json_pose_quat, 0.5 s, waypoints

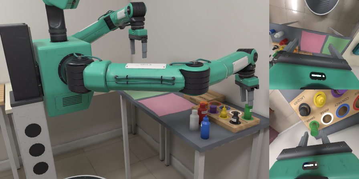R 770 -427 111, 12 -6 -99, 33 95 -1, 43. L 421 -47 317, 0 0 -100, 0 100 0, 110. Base. Camera -132 -1101 546, 42 85 -33, 89 -46 -5
{"right": {"position": [0.770, -0.427, 0.111], "rotation": [0.066, 0.165, 0.984, -0.018], "gripper": 0.043}, "left": {"position": [0.421, -0.047, 0.317], "rotation": [0.001, 0.000, -1.000, -0.001], "gripper": 0.110}, "base": [0.000, 0.000, 0.000]}

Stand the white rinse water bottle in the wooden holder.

{"right": {"position": [0.657, -0.391, 0.126], "rotation": [0.035, 0.132, 0.991, -0.011], "gripper": 0.061}, "left": {"position": [0.421, -0.048, 0.317], "rotation": [0.000, 0.000, -1.000, 0.000]}}
